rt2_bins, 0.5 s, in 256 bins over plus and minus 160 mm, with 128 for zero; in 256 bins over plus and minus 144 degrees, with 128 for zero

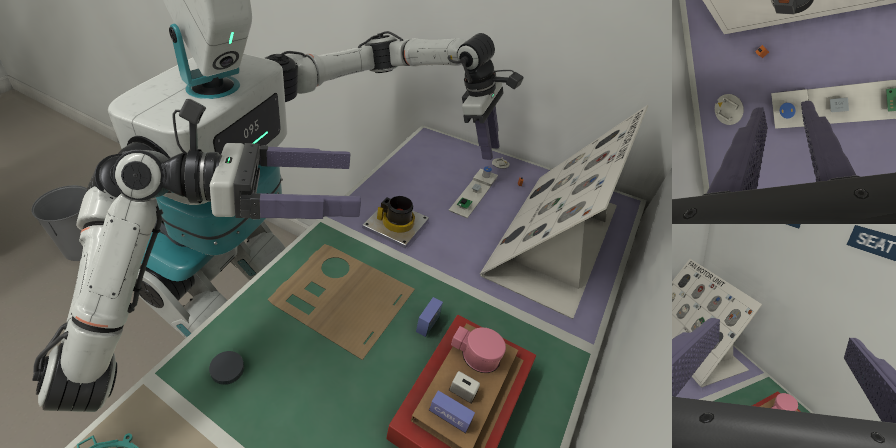R 444 -173 1166, 85 52 -7, 52 -83 19, 128. L 546 438 900, 32 13 -94, -8 -98 -16, 36. Base. Camera 660 -604 1531, -35 65 -68, 88 48 1

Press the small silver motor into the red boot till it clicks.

0 128 128 128 128 128 128 0 130 133 108 122 143 128 183 128 128 128
